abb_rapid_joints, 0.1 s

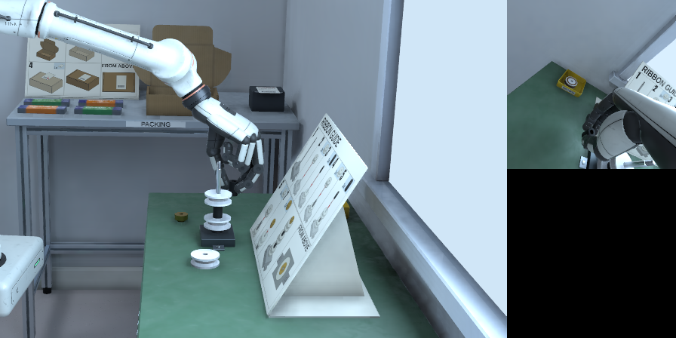R joints -7 0 107 -21 42 5, 634 64 97, 0 0 -100, 100 -6 0, 8, tips 22 51 176, 33 80 178, 8 81 178, -14 58 83, -30 58 75. Torso joints 361. Camera 697 -1702 621, -1 96 -27, 100 2 4
MoveAbsJ [-6.6,0.1,107.4,-21.3,42.4,5.3], vmax, fine, tool0;
g_MoveTo 8.1;
Set_thumb [21.9,51.3,176.1];
Set_index [33.4,79.8,177.9];
Set_middle [8.3,81.5,177.7];
Set_ring [-13.7,58.3,82.7];
Set_little [-30.4,58.3,75.0];
Set_torso [361.1];

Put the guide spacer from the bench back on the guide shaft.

MoveAbsJ [-3.4,-2.2,103.3,-19.2,49.9,-3.3], vmax, fine, tool0;
g_MoveTo 0.0;
Set_thumb [22.8,66.6,171.1];
Set_index [32.4,71.7,174.8];
Set_middle [8.3,74.1,174.3];
Set_ring [-14.3,59.7,80.3];
Set_little [-30.2,59.0,73.0];
